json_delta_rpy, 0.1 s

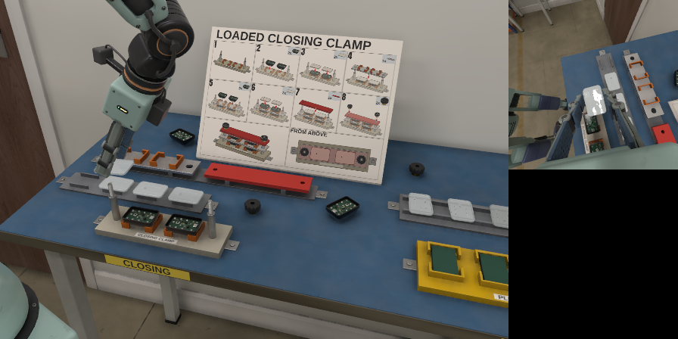R 359 152 136, -11 49 -87, 93 35 8, 42. Base. Camera -45 -455 549, 68 50 -54, 59 -81 0

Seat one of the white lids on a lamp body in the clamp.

{"arm": {"position": {"x": -1.9, "y": -15.7, "z": -10.6}, "rotation": {"roll": -0.2, "pitch": -0.5, "yaw": -0.2}, "grip": 0.27}}
